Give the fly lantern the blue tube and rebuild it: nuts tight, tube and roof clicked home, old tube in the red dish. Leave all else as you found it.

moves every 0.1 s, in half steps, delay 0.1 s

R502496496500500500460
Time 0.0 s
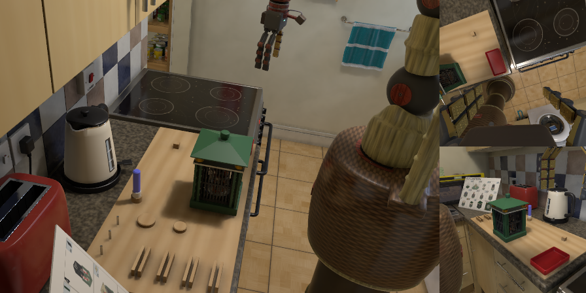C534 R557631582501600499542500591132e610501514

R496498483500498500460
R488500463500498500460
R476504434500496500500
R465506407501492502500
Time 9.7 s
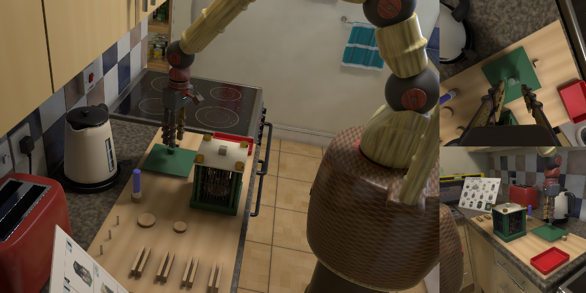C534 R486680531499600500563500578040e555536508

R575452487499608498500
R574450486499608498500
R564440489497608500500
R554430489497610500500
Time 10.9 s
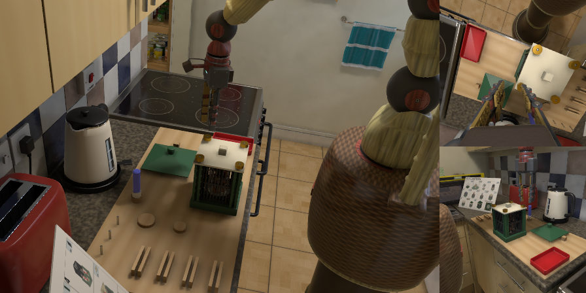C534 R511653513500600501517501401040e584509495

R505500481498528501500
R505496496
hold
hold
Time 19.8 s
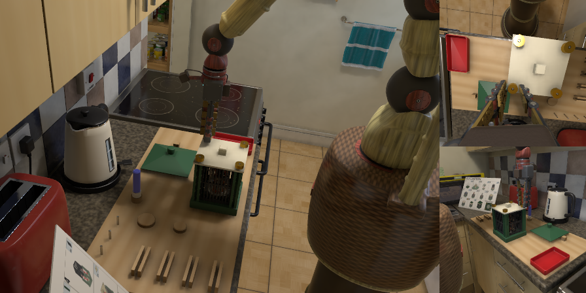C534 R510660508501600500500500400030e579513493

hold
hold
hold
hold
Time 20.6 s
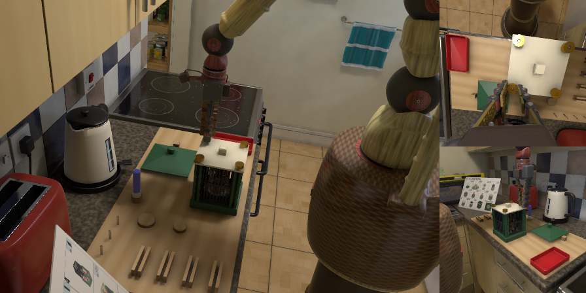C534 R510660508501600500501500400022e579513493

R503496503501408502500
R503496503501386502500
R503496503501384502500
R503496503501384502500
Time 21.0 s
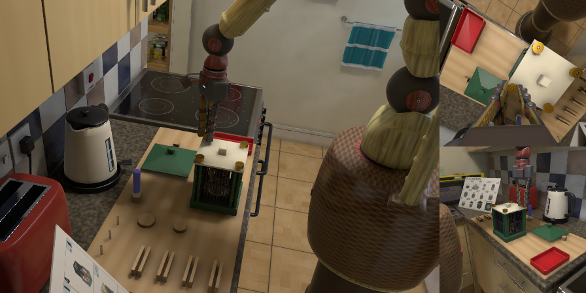C534 R511660508500600500549499413022e579513493

R503496503501382502500
R503496503501382502500
R501496504501382502500
R501496504501382502500
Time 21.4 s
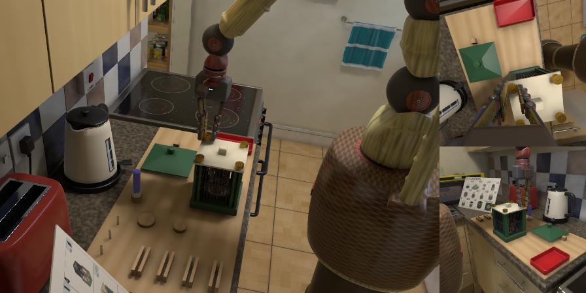C534 R511660508501600499598499478022e579513493

R501496504501384502500
R500496503501384502500
R500496503501382502500
R500496503501382502500
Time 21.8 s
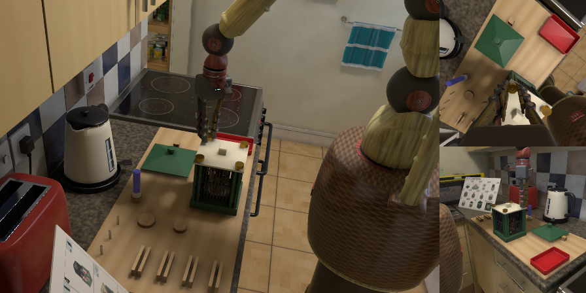C534 R511660508501600500582499557022e579513493

R500496503501384502500
R501496502501384502500
R501496502500382503500
R500496500500382503500
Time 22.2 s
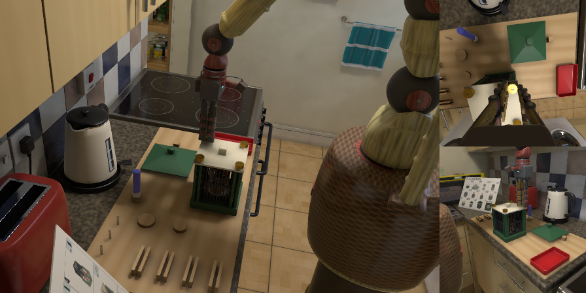C534 R511660508501600500513500599022e579513493

R500496500501384502500
R500496500501384502500
R500496500501384502500
R503496500501384502500
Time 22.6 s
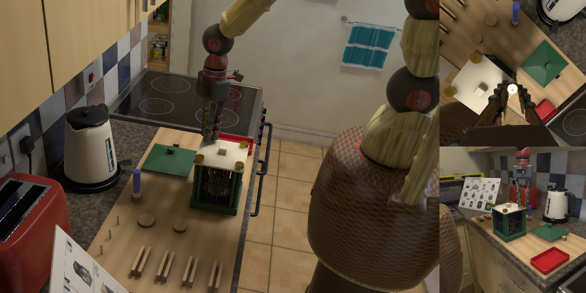C534 R511660508501600500435501576022e579513493

R503496500501384502500
R503496500501384502500
R503496500501384502500
R503496500501386502500
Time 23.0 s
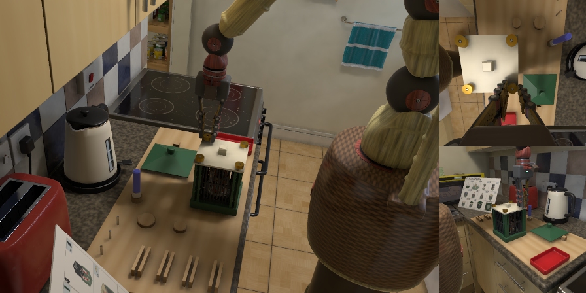C534 R510660508501600500400501503022e579513493

R503496500501386502500
R503496500501384502500
R504496502500390500510
R504496502500428500508
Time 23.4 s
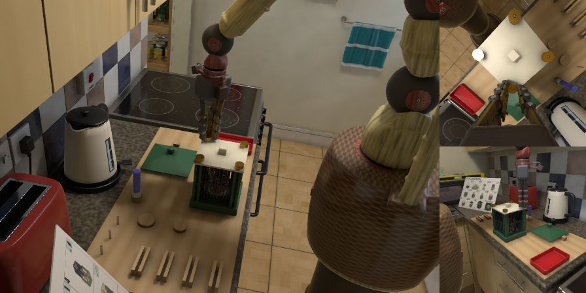C534 R510660508500600500430500428022e580513493

R504496502500470500500
R504496502500492500500
R504498502500506500500
R503498500500546500500
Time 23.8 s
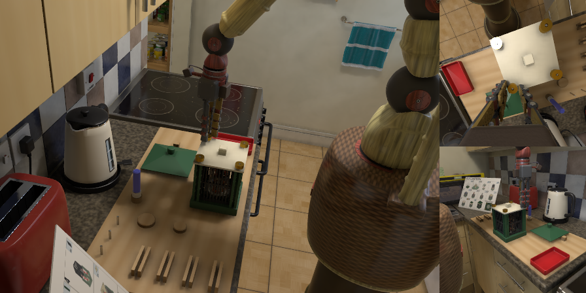C534 R511660508501600500458500409030e580512493

R503498500498588501500
R503496500498610501500
R504496502500616500500
R504496502500616500500
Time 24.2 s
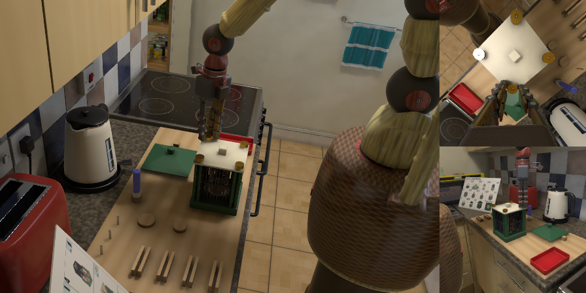C534 R510660508500600500418500442030e580512493

R503498500500616500500
R503498500500616500500
R501496502500616500500
R501496502498616501500
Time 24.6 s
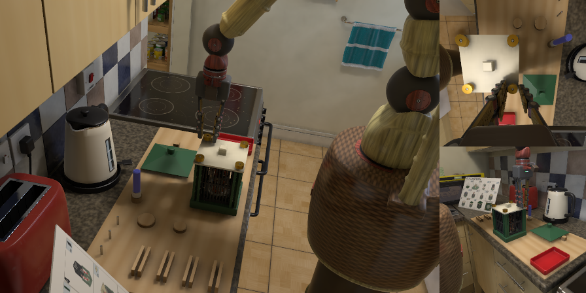C534 R511660508500600500402500522030e580513493

R504496502498616501500
R504496502498616501500
R504496502500616500500
R503498500500616500500
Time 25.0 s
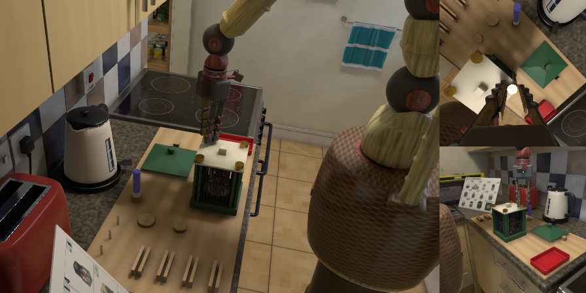C534 R510660508500600500451500587030e580512493

R503498500498616501500
R503496500498616501500
R504496502497616500500
R504496502497616500500
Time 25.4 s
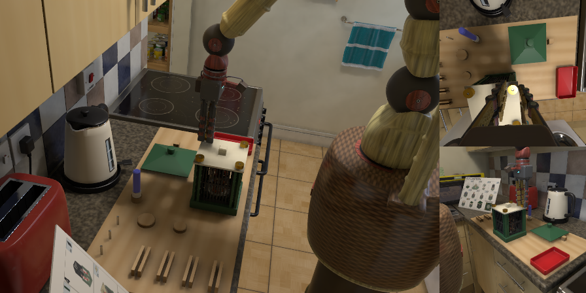C534 R510660508500600500532500595030e580512493

R504498502500616500500
R503496500500616500500
R503496500500616500500
R503496500498616501500
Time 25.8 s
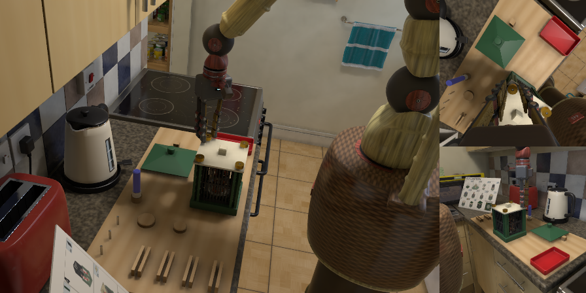C534 R511660508500600500592500540030e580513493

R503498500498616501500
R503496500498616501500
R504496502500616500500
R504496502500616500500
